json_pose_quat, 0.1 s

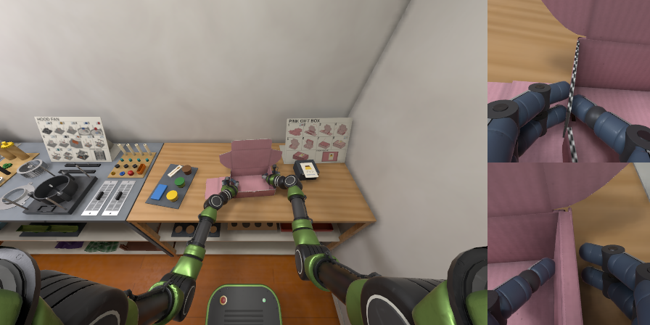R 733 -162 37, 79 3 -61, 8 -100 4, 20, tips 0 -19 145, 12 18 147, -12 18 147. L 675 81 51, 90 4 -44, 5 -100 1, 0, tips 0 9 145, 12 -6 147, -12 -7 146. Base. Head 0 48. Camera 107 1 839, 67 0 -74, 0 -100 0
{"right": {"position": [0.733, -0.162, 0.037], "rotation": [0.002, 0.896, 0.043, 0.442], "gripper": 0.020, "thumb": [0.000, -0.019, 0.145], "index": [0.012, 0.018, 0.147], "middle": [-0.012, 0.018, 0.147]}, "left": {"position": [0.675, 0.081, 0.051], "rotation": [0.007, -0.847, -0.025, -0.531], "gripper": 0.000, "thumb": [0.000, 0.009, 0.145], "index": [0.012, -0.006, 0.147], "middle": [-0.012, -0.007, 0.146]}, "base": [0.000, 0.000, 0.000], "head": [0.001, 0.837]}

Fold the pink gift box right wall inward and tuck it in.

{"right": {"position": [0.730, -0.160, 0.023], "rotation": [-0.001, 0.881, 0.045, 0.472], "gripper": 0.016, "thumb": [0.000, -0.019, 0.146], "index": [0.012, 0.013, 0.147], "middle": [-0.012, 0.013, 0.147]}, "left": {"position": [0.676, 0.081, 0.050], "thumb": [0.000, 0.001, 0.142], "index": [0.012, 0.001, 0.144], "middle": [-0.012, 0.000, 0.143]}, "head": [0.003, 0.838]}
